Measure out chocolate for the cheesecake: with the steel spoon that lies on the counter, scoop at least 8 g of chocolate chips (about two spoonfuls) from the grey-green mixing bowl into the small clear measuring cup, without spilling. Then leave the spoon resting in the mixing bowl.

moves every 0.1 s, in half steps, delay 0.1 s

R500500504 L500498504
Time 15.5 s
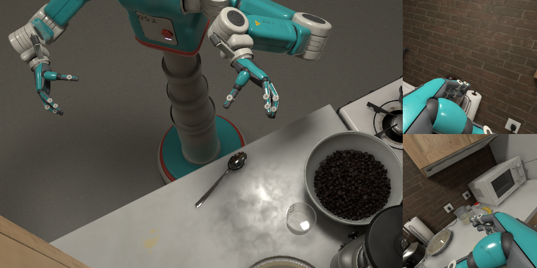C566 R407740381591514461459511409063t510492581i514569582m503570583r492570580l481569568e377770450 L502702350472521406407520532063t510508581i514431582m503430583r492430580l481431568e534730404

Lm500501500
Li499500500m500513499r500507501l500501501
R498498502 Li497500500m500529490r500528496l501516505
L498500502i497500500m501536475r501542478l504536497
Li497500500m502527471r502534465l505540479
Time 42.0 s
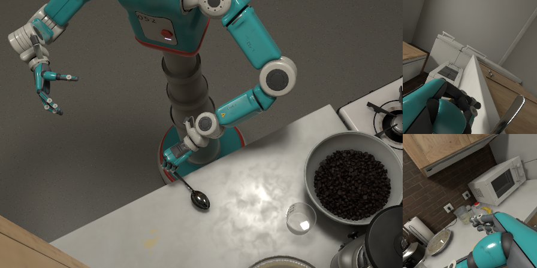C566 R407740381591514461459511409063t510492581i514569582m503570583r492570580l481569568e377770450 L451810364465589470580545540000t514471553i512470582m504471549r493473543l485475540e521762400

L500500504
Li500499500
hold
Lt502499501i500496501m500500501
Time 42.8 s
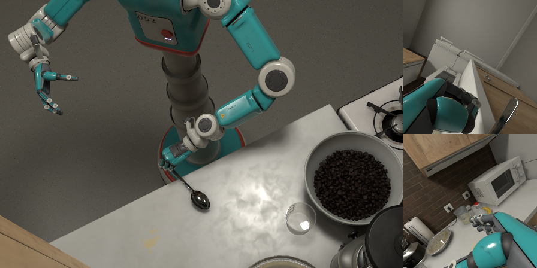C566 R407740381591514461459511409063t510492581i514569582m503570583r492570580l481569568e377770450 L450811365464589471581545537000t522463558i510452585m503471562r494475551l485475542e521763400

Lt508476488m500449491r495439501l487448509
Lt502486490i504492493r499462487
Lt500495495l498485491
Lt499500501i500511507m500505503r501500499
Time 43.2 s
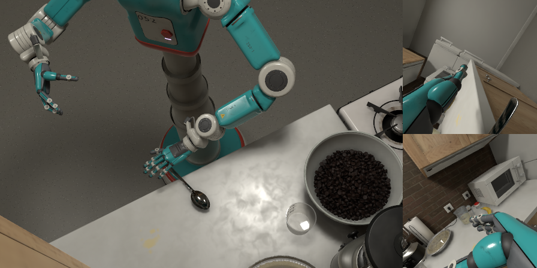C566 R407740381591514461459511409063t510492581i514569582m503570583r492570580l481569568e377770450 L450811365464589471581545537017t540433549i516408567m503404572r488410570l472426563e521763400

Lt502502502i498527508m500521508r501513507l502505502
Lt502503503i498534503m501532505r502528507l504518505
Li499526496m501532498r502534501l505526502
Lt502503502m500520496r502526495l504523498
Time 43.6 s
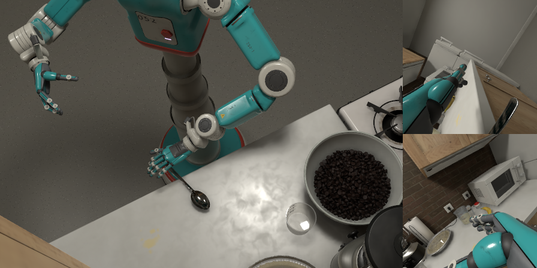C566 R407740381591514461459511409063t510492581i514569582m503570583r492570580l481569568e377770450 L450811365464589471581545537000t541435551i515438574m503430578r490429575l476435565e521763400

Ll503514495
Li500502498m500504498
hold
L498510502502498502500m500501499
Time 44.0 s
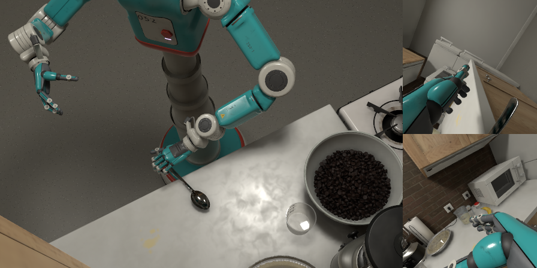C566 R407740381591514461459511409063t510492581i514569582m503570583r492570580l481569568e377770450 L450811365464589471581545537000t542437553i515446570m503444574r492448570l479454561e521763400

L496532504502492502500
L496550504502490502500
L496556504500492500500
L498552504500496500500
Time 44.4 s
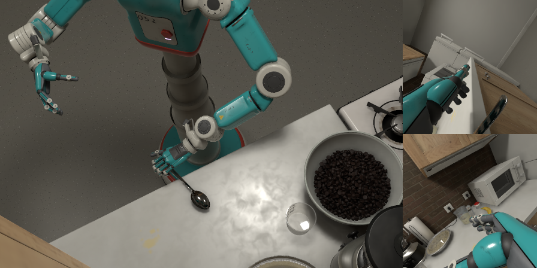C566 R407740381591514461459511409063t510492581i514569582m503570583r492570580l481569568e377770450 L449818365464589471579546542000t542437553i515447569m503445573r492448570l480454560e517771405

L500546502
L500538500
L502530500
L502520502
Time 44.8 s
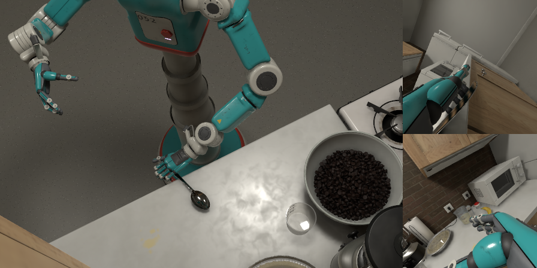C566 R407740381591514461459511409063t510492581i514569582m503570583r492570580l481569568e377770450 L449828365464589470578546543000t542437553i515447569m503445573r492448570l480454560e511779411

L502508502
hold
hold
L498500500500498500500i500509495m500509495r500509495l500508495
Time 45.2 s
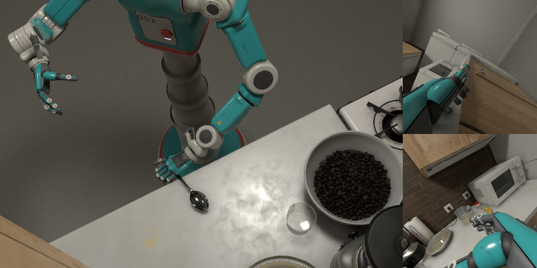C566 R407740381591514461459511409063t510492581i514569582m503570583r492570580l481569568e377770450 L449829365464589470578546543000t542437553i515447569m503445573r492448570l480454560e510780412

L498502498
L498502500i500508495m500509494r500509495l501507495
Li499507494m500508494r500507494l500500501
Li499506494m500507493r500507493l500498502
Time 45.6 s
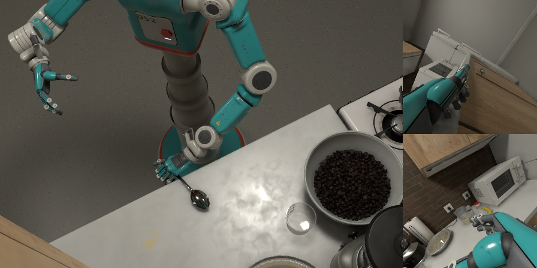C566 R407740381591514461459511409063t510492581i514569582m503570583r492570580l481569568e377770450 L449830365465589470578546543000t542437553i515456563m503454567r492458564l480462555e510780412

Li500505494m500506493r500505493
Li500504493m500505493r500504493
Li500504493m500504492r501504493
Li500504493m500504492r500504493
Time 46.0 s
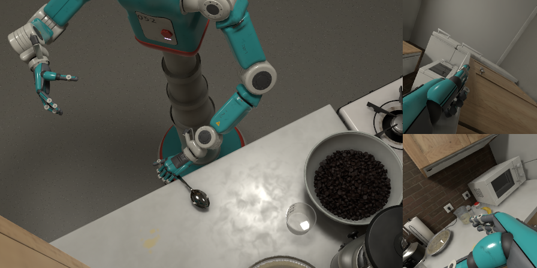C566 R407740381591514461459511409063t510492581i514569582m503570583r492570580l481569568e377770450 L449830365465589470578546543000t542437553i515464553m503463557r492465554l480460557e510780412

Li500504493m500504492r500504492
Li500503493m500504492r500503492
Li500500501m500500501r500500501l500501499
Li500500501m500500501r500500501
